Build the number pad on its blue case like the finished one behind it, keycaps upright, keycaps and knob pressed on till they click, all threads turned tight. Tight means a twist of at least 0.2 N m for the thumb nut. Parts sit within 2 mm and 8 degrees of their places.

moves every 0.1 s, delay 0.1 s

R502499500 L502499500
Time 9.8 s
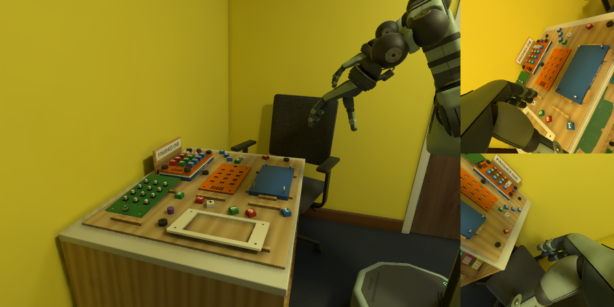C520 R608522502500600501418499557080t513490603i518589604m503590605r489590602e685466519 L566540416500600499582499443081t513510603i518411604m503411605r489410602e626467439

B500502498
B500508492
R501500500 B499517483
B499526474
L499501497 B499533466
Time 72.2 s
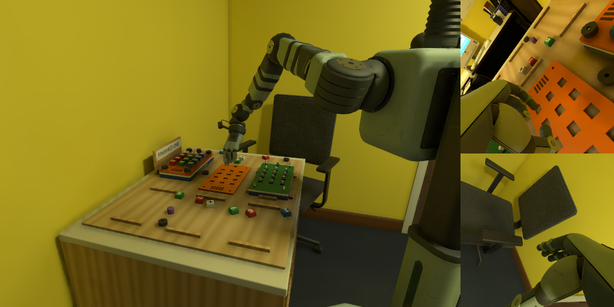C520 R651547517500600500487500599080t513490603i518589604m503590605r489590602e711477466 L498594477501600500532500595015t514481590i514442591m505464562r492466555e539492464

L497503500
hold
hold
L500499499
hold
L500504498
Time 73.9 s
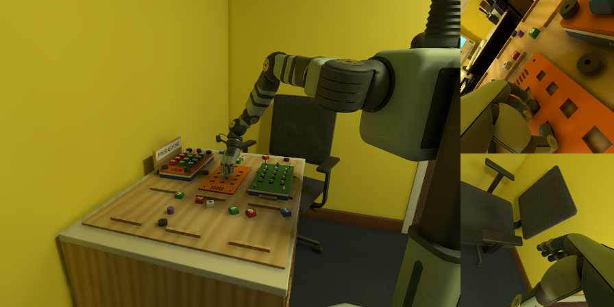C520 R651547517500600500487500599080t513490603i518589604m503590605r489590602e711477466 L496607477500600499533501594015t514480590i514441591m505464562r492466555e537505466

hold
L500500499i501505500
Lt500503500i500505500
Lt500503500i500501500
Lt501498498i501503498m500500499r500500499
L500501499r500500498
Lt500496499i500503499m500500498
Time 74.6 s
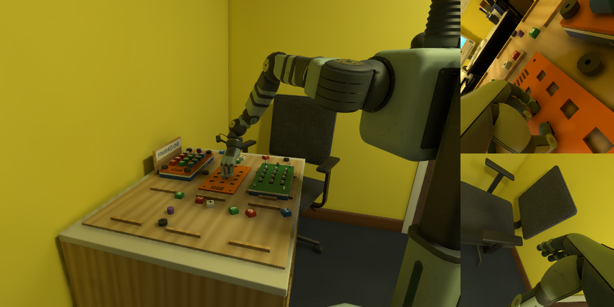C520 R651547517500600500487500599080t513490603i518589604m503590605r489590602e711477466 L496607477500600499533501594010t514478590i515447591m505464562r492466555e537505466

L499500499500499500500i500504499
Lt500497499r500500499
L500501499500500500500t501496499i501505498m500500499
Li501506498m500500499r500499499
Lt501495498m500500498r500499499
Lt500494498i501507497
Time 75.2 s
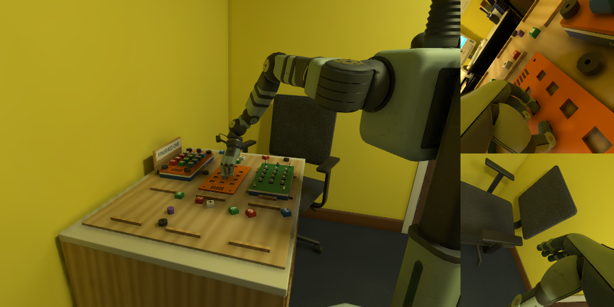C520 R651547517499600500487500599080t513490603i518589604m503590605r489590602e711477466 L497607477500600498533501594008t514476590i515447591m505464559r492465552e537505466

hold
L499500499t501493497i502508496r500500499
hold
Lt501491496i502510495m500500499r500500499
L500501498
Lt500489496i501511495r500500499
hold
L500500499t501488495i502512494m500499499r500500499
hold
Lt502487494i503514493m500500499
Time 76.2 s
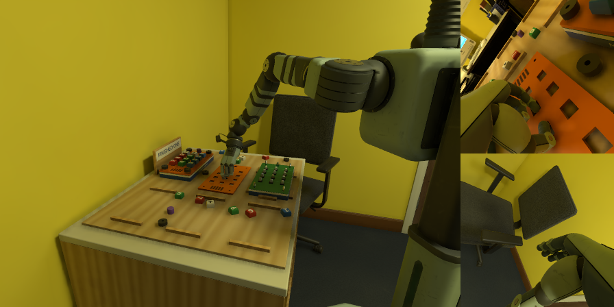C520 R651547517500600500487500599080t513490603i518589604m503590605r489590602e711477466 L496607477500600498533501595008t514476591i515447592m505463557r492465550e537505466

hold
Lt501485493i501515492m500500499r500499499
L500499499
L500497498t501484492i499515491m500500499
L500489498t504483491i504516490m500500499r500500499
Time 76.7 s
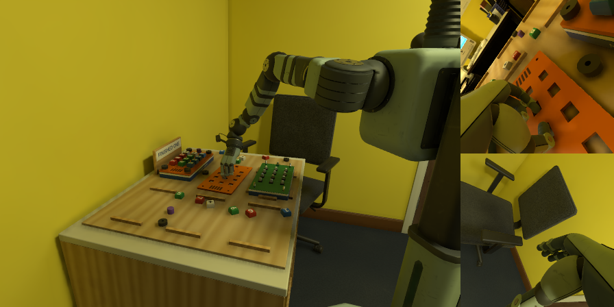C520 R651547517500600500487500599080t513490603i518589604m503590605r489590602e711477466 L496606477500600498533501594008t513476591i515448592m506463555r492464549e537505466

L500478499
L505468498t503481490i504517489r500500499
L513461496
L526466493500499500500t501480488i504518488m500499499
L542479490
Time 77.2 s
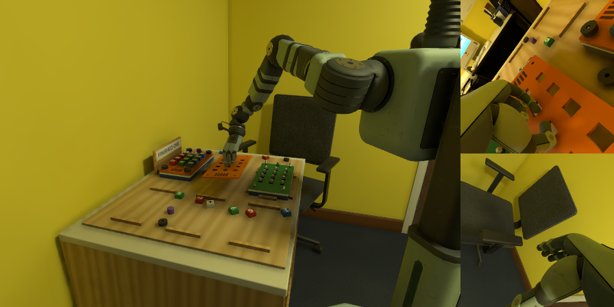C520 R651547517500600500487500599080t513490603i518589604m503590605r489590602e711477466 L500592476500600499533501595008t515477592i515448592m506463555r492464548e539493464

L552492488
L555499487501499500500
L551503487
L543503489t502479487i504519487m500500499r500499499
L534504491
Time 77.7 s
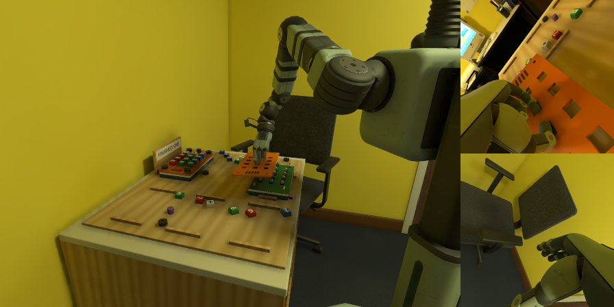C520 R651547517500600500487500599080t513490603i518589604m503590605r489590602e711477466 L527590470499600500532500595009t515476592i515448592m506462554r492464548e546481461

L527506493e509502503
L519508495e508505504
L512509496500499499500
L507510497
L502509498
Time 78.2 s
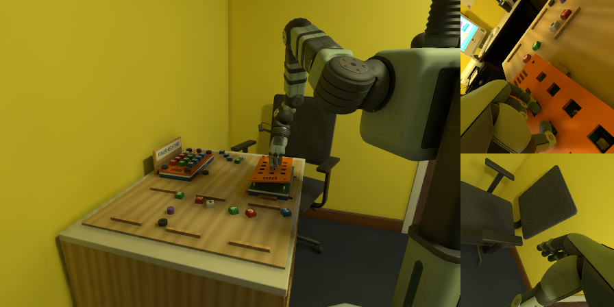C520 R651547517499600500487500599080t513490603i518589604m503590605r489590602e711477466 L539594468500600500531500595009t515476592i515448592m506462553r492463547e550482463

L500506499
hold
L499502499
hold
hold
L499499499
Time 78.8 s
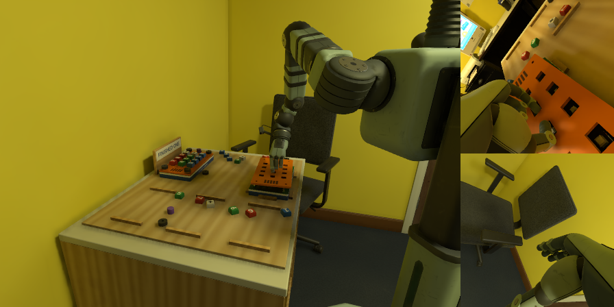C520 R651547517499600500487500599080t513490603i518589604m503590605r489590602e711477466 L539596468500600500531500595009t515476592i515448592m506462553r492463547e550484463

hold
hold
hold
L500501499t500487493i502512493
L500502499t500498499i500502499
Lt500501500i500499500
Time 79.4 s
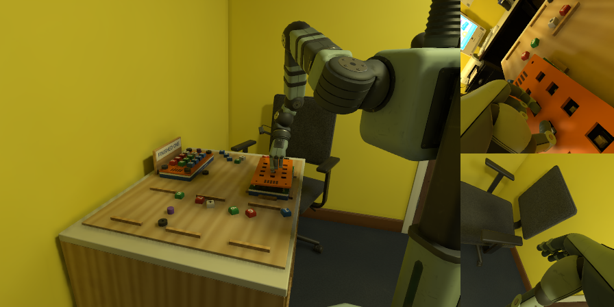C520 R651547517499600500487500599080t513490603i518589604m503590605r489590602e711477466 L539596468500600500531500595009t515476592i515448592m506462553r492463547e550484463

L499502499
Lt500502500i500499500
Li500498500
Lt500505500i500495500
L500498499t499506500i499490500m500501504r500502503
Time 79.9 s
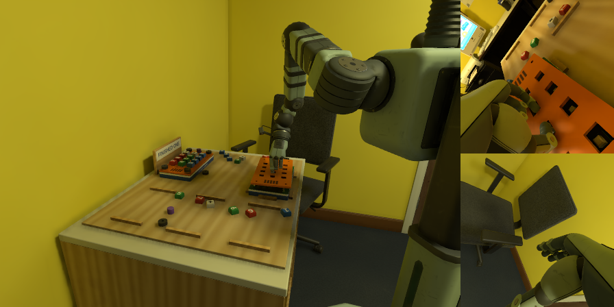C520 R651547517499600500487500599080t513490603i518589604m503590605r489590602e711477466 L539596468500600500531500595012t515478591i515446592m506462553r492463547e550485464

L500495499i499491500m500500505r500501504
L499493499i499495500m500500505r500501504
L499489498t500499499i499500500m500500505r500501505
L500485498t500499499i500502500
L500481499m500501503r500501503
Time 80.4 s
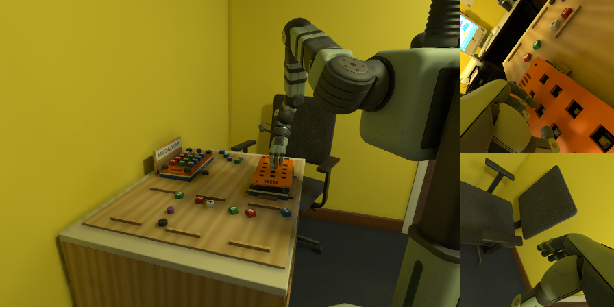C520 R651547517500600500487500599080t513490603i518589604m503590605r489590602e711477466 L539592468500600500531500595020t514483591i514438592m506463560r492466553e550482462

L500481499m500501502
L500488499r500500501
hold
hold
L499500499
hold
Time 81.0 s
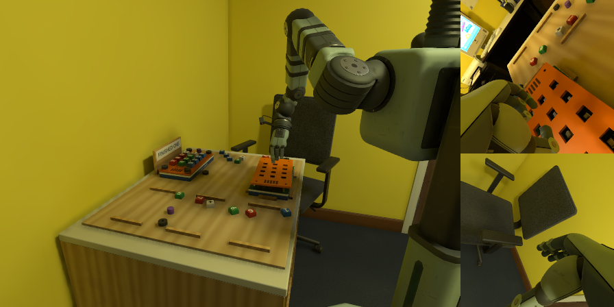C520 R651547517499600500487500599080t513490603i518589604m503590605r489590602e711477466 L539586468500600500531500595018t514482590i514439592m506464562r492466555e550477460

Lt500501503i499497504
Lt500508510i498489511
Lt500519513i499479512
Lt499523509i500480507
Lt499519503i501485501
Lt499510500
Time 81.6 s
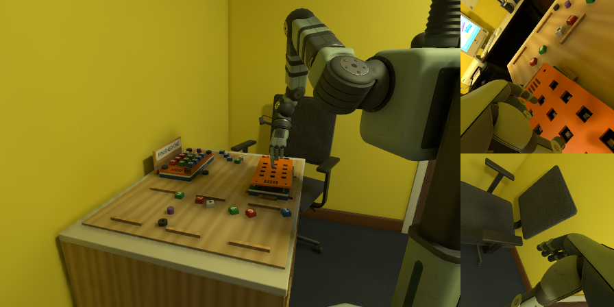C520 R651547517499600500487500599080t513490603i518589604m503590605r489590602e711477466 L539586468500600500531500595046t514499603i512418605m506464562r492466555e550477460

Lt499505499
hold
L500499500t499494501i500501500
L501496504t500490501i500505501
L502492508t500490501i500508501
L502491510i500509501
